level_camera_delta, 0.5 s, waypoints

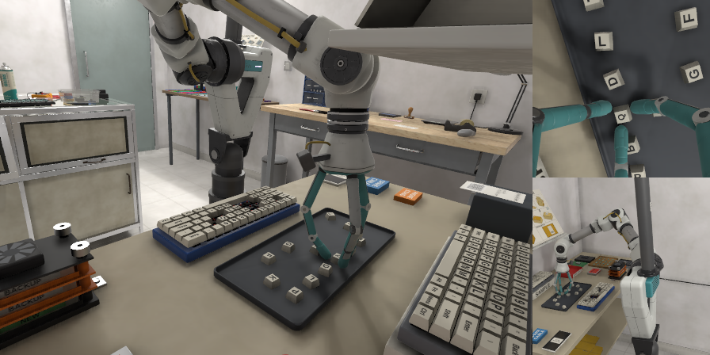R 138 282 451, 7 100 -6, -10 7 99, 24, tips 0 -19 199, 16 9 200, -16 9 200. Base. Camera 300, 2 33 95, 100 -7 0

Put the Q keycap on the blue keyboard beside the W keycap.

R500499500500500500488t500505500i495497500m505496500 B500500500
